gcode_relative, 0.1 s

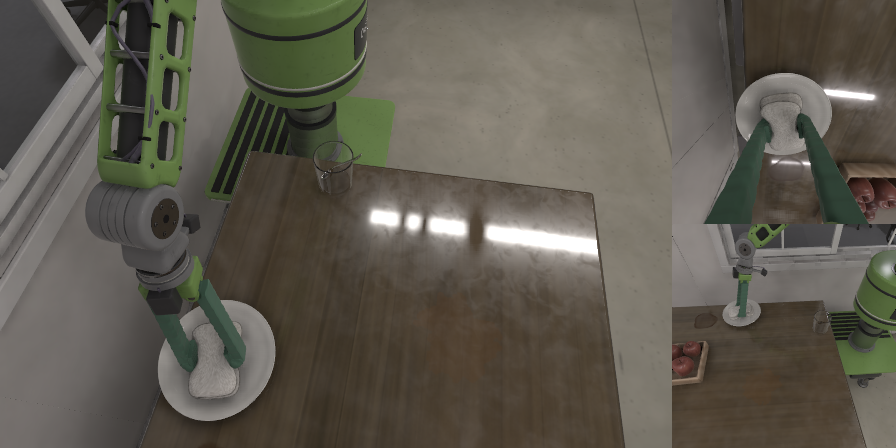R 81 -810 39, 7 -27 -96, 97 26 0, 52. Camera 345 -920 742, -13 48 -87, 98 19 -5

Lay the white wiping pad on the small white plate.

G91 G1 X0.2 Y0.0 Z-0.6 A-0.3 B0.1 C0.0 S92.1
